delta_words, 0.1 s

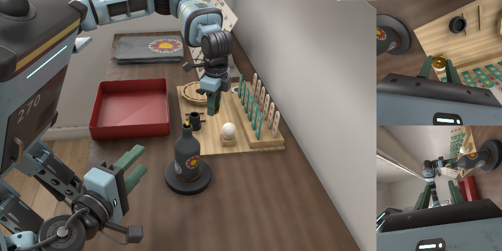R -101 441 461, 47 1 88, 0 100 -1, 44. L 76 556 815, 0 100 0, 47 1 88, 33. Base. Camera 695, 0 61 79, 100 1 0

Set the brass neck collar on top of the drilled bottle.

R right 0 L left 22 up 37 near 33 tipaway 0 close 10 B500500500
